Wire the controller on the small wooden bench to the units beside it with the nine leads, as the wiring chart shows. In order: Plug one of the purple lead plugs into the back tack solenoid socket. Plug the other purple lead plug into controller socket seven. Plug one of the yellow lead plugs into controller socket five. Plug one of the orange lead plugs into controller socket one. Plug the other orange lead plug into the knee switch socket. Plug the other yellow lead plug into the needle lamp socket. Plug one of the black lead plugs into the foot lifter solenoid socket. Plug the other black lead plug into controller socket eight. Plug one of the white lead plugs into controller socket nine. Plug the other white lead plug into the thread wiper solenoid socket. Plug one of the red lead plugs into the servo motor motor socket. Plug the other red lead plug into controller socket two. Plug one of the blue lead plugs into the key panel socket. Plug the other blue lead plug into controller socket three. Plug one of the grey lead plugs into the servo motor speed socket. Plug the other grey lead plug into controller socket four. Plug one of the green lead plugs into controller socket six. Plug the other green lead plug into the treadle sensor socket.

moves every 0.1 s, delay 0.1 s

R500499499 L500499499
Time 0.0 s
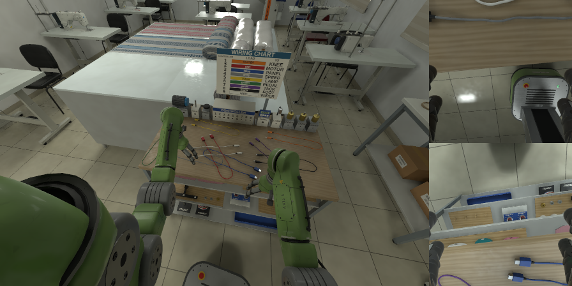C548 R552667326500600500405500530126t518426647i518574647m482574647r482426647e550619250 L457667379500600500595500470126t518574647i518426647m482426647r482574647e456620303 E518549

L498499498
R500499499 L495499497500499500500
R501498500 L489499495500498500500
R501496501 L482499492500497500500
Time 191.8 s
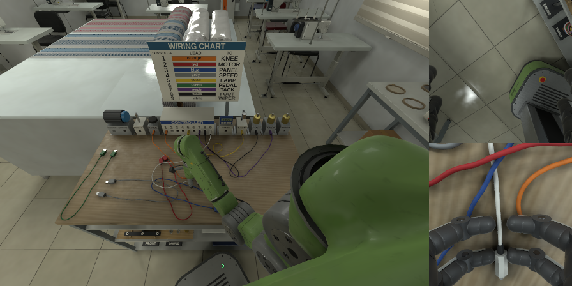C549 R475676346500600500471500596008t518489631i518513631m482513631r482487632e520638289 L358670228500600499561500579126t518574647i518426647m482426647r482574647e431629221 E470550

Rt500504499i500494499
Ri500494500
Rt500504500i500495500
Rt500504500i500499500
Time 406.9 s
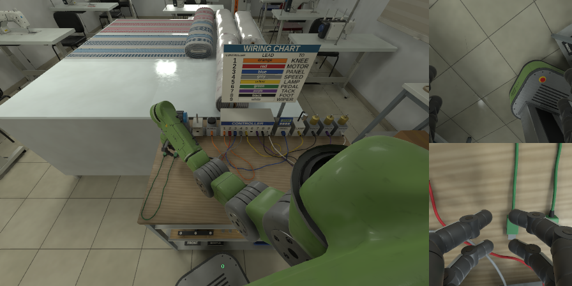C549 R450663376501600503401501514016t519484646i518516647m482516647r482484647e498616316 L358672228500600499561500579126t518574647i518426647m482426647r482574647e432632221 E470550

R493505497
R499502499
hold
hold
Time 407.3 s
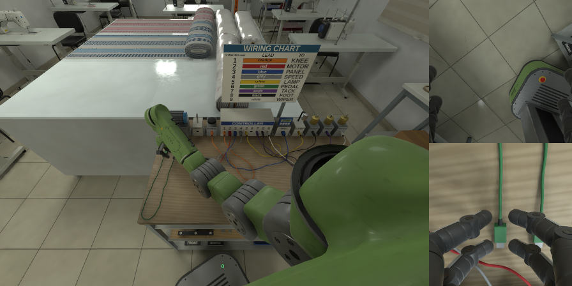C549 R446665375501600504401501515016t519484646i518516647m482516647r482484647e496616315 L358672228500600499561500579126t518574647i518426647m482426647r482574647e432632220 E470550

hold
hold
R502500500
R503500500
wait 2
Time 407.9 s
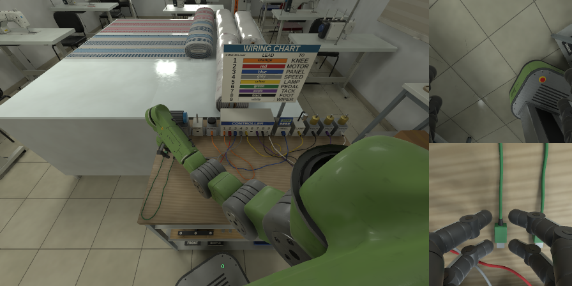C549 R447665375501600504401500515016t519484646i518516647m482516647r482484647e496616315 L358672228500600500561500579126t518574647i518426647m482426647r482574647e432632221 E470550

hold
R501503500500501500500t500495501i500505500m500505500r500495500
R501507500
R501512499500501501500
R501516499500502501500
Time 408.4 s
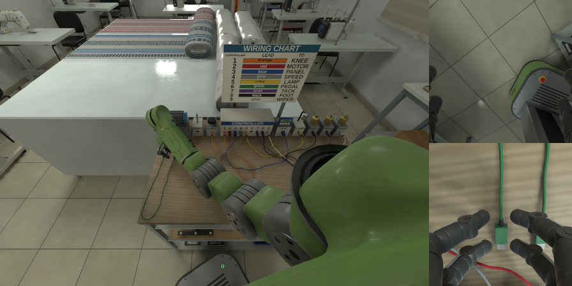C549 R447667376501600504401500516022t519481647i518519647m482519647r482481647e496616315 L358672228500600500561500579126t518574647i518426647m482426647r482574647e431632221 E470550

R501516499
R501513499500501500500
R501508500
R501503500
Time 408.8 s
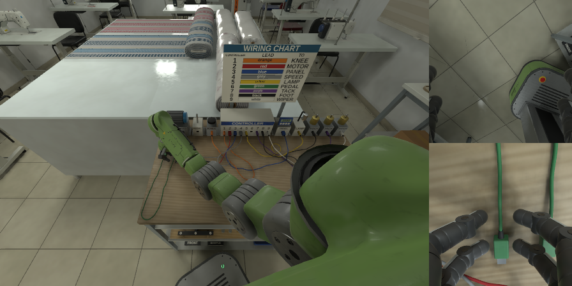C549 R447674375501600503402500518025t519480647i518521647m482521647r482479647e496618315 L358672228500600500561500579126t518574647i518426647m482426647r482574647e431632220 E470550

hold
hold
Rt500506500i500495500m500493500r500506500
hold
Rt500506500i500495500r500506500
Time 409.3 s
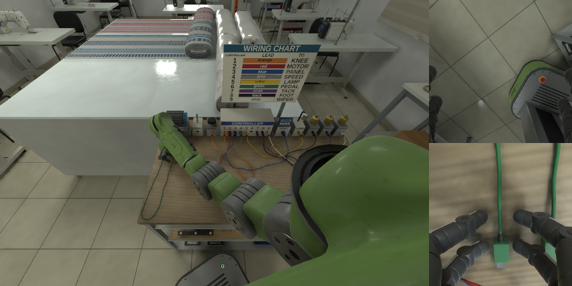C549 R446675375501600504402500518024t519481647i518521647m482520647r482480647e496618315 L358672228500600500561500579126t518574647i518426647m482426647r482574647e431632221 E470550

Rt500506500i500494500m500493500r500506500
Rt500506500i500494500m500498499r500501499
Rt500506500i500494500r500501499
Rt500506500i500494500
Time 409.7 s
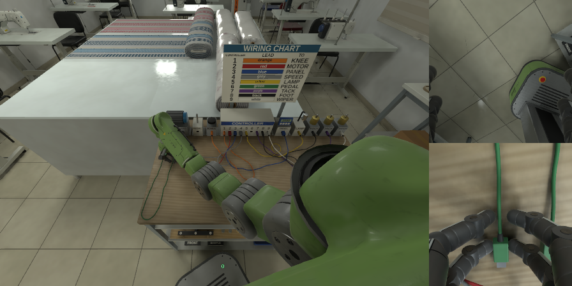C549 R446674376501600504402500518008t519489647i518514647m482515648r482484648e496618315 L358672228500600500561500579126t518574647i518426647m482426647r482574647e431632221 E470550

Rt500506499i500494499
Rt500506499i500494499
Rt500507499i500493499
Rt500502499i500496499
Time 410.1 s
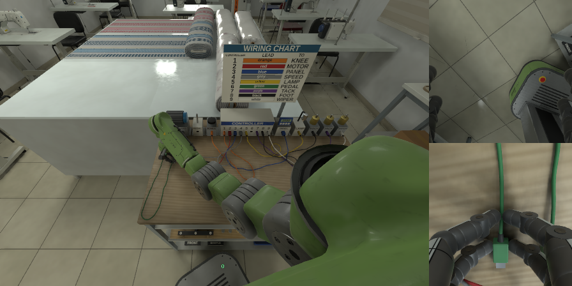C549 R446674375501600504402500518001t519493648i518510647m482516647r482484647e496618315 L358672228500600500561500579126t518574647i518426647m482426647r482574647e431632221 E470550

Rt500513493i500482491m500483493r500517493
Rt500524486i500467480m500468483r500532484
Rt500532479i500458470m500459473r500541474
hold
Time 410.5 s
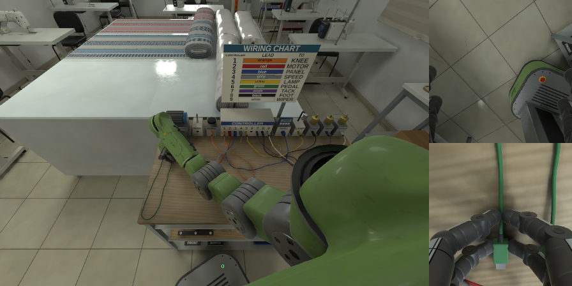C549 R446674376501600503402500518000t519494648i518509647m482514646r482486646e496618315 L358672228500600500561500579126t518574647i518426647m482426647r482574647e431632221 E470550

R501497499i500462472m500460474r500539475
R501494499t499527482
R502492499
R502489500
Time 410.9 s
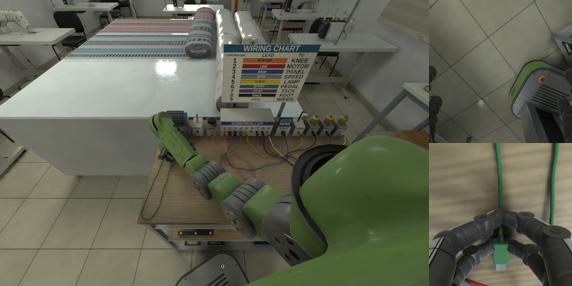C549 R446673375501600504402500518000t519497646i518506646m482514646r482486646e496618315 L358672228500600499561500579126t518574647i518426647m482426647r482574647e431632220 E470550

R501486500
R501483500
R501483499
R502486499
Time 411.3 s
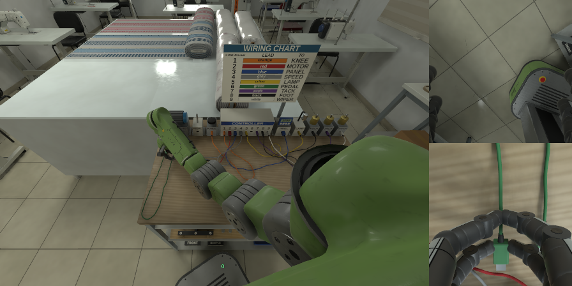C549 R446668376501600504402500518000t518497646i518506646m482514646r482486646e496617315 L358672228500600499561500579126t518574647i518426647m482426647r482574647e431632220 E470550

R502490499
R502494499
R501497500
hold
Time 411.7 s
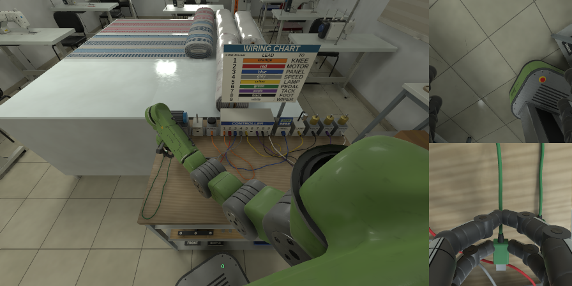C549 R447663375501600504402500518000t518497646i518506646m482514646r482486646e496616315 L358672228500600500561500579126t518574647i518426647m482426647r482574647e431632221 E470550

hold
hold
hold
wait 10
R506497499
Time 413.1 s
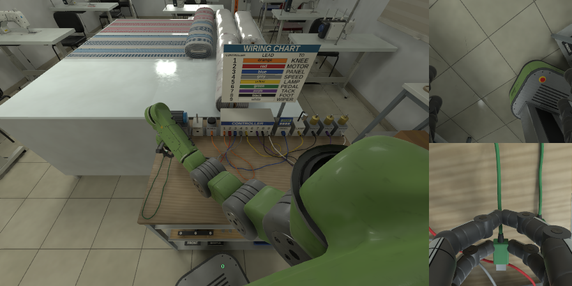C549 R447663375501600504402500518000t518497646i518506646m482514646r482486646e496615316 L358672228500600500561500579126t518574647i518426647m482426647r482574647e431632220 E470550

R511494499500499500500
R519489500499498501500
R528485500499498501500
R537484501499498500500
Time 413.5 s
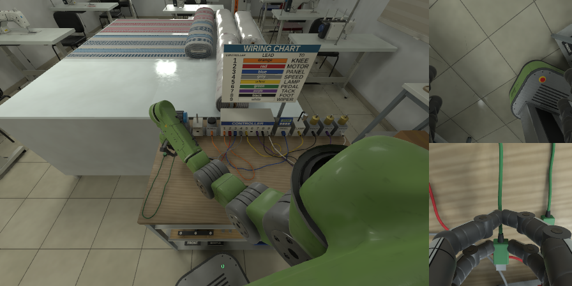C549 R452660376500600503401499517000t518497646i518506646m482514646r482486646e498616315 L358672228500600500561500579126t518574647i518426647m482426647r482574647e432632220 E470550

R543486503499497500500
R547490505498497500500
R549494506498497499500
R551498508498497499500
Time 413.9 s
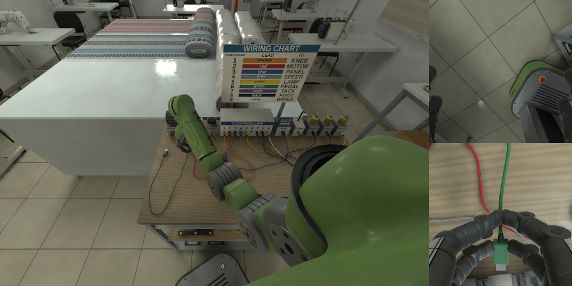C549 R471655377499600502401499512000t518497646i518506646m482514646r482486646e508618314 L358672228500600500561500579126t518574647i518426647m482426647r482574647e431632221 E470550

R553500509498497499500
R553501508499497500500
R553501508499497500500
R553500508499497499500
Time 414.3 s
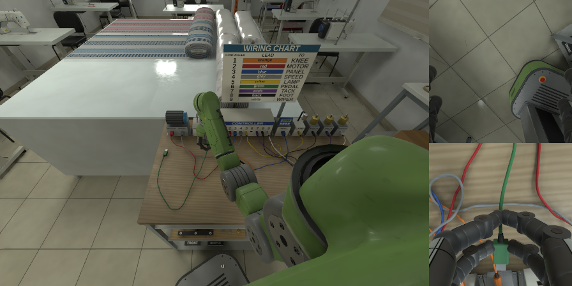C549 R493655381498600500400498508000t518497646i518506646m482514646r482486646e518618313 L358672228500600500561500579126t518574647i518426647m482426647r482574647e431632220 E470550

R552500508499497499500
R551501508499497500500
R552501508499497500500
R552500508499497499500
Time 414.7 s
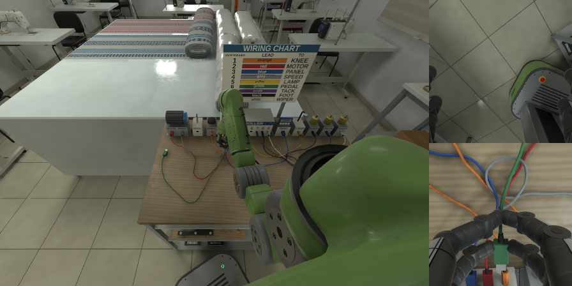C549 R516655385498600498400498503000t518497646i518506646m482514646r482486646e528617313 L358672228500600500561500579126t518574647i518426647m482426647r482574647e431632221 E470550

R551500508499497499500
R549502509499497499500
R546505511499498499500
R539510513
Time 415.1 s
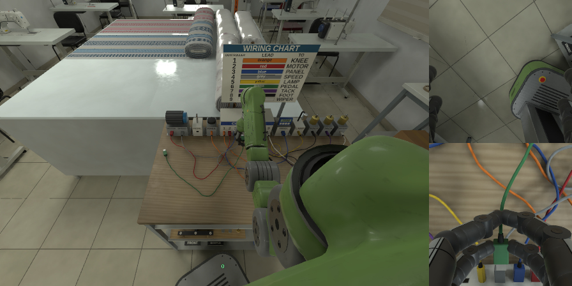C549 R538656389499600496400499498000t518497646i518506646m482514646r482486646e536615317 L358672228500600500561500579126t518574647i518426647m482426647r482574647e431632221 E470550

R532514515500499500500
R523516517
R515516517
R507512515
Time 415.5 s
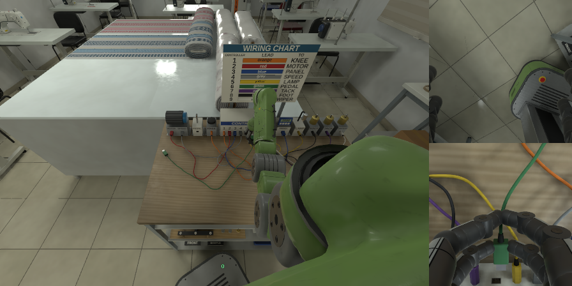C549 R550663396498600495400498497000t518497646i518506646m482514646r482486646e542615323 L358672228500600500561500579126t518574647i518426647m482426647r482574647e431632220 E470550

R503508512
R500504507
R499501504
hold
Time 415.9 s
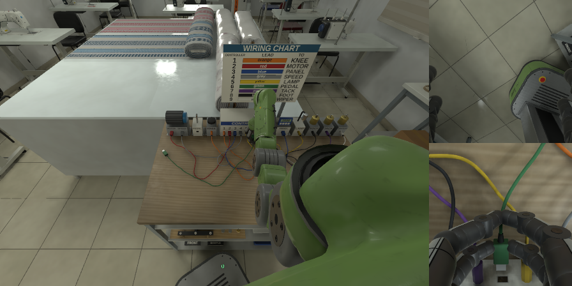C549 R552667401499600495400499497000t518497646i518506646m482514646r482486646e543614328 L358672228500600499561501579126t518574647i518426647m482426647r482574647e431632220 E470550

hold
hold
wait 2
R499500498
hold
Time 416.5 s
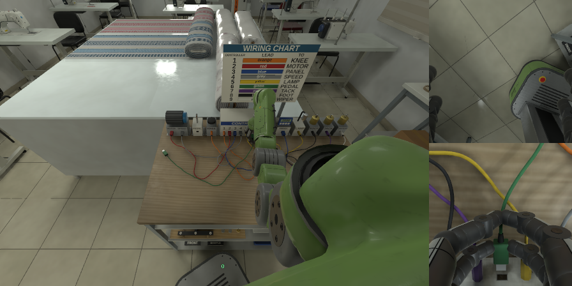C549 R551667401499600496400499497000t518497646i518506646m482514646r482486646e543614328 L358672228500600499561501579126t518574647i518426647m482426647r482574647e431632220 E470550

hold
hold
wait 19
R500498501
R500498503500500499500
